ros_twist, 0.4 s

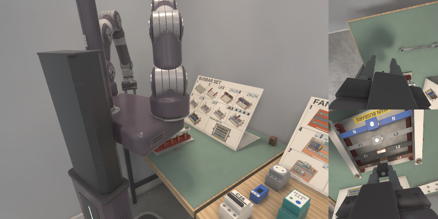R 314 20 992, 0 0 -100, 42 91 0, 28. L 348 356 987, 0 0 -100, 76 -65 0, 42. Base. Camera -376 -527 1361, 71 59 -38, 62 -78 -6

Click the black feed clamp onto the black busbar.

right_twist: {linear: {x: -0.101, y: 0.046, z: -0.051}, angular: {x: 0.00, y: -0.02, z: 0.21}}
right_gripper: {position: 0.019}
left_twist: {linear: {x: 0.000, y: 0.001, z: 0.000}, angular: {x: 0.00, y: 0.00, z: 0.00}}
left_gripper: {position: 0.042}
cmd_vel: {linear: {x: 0.000, y: 0.000}, angular: {z: 0.000}}
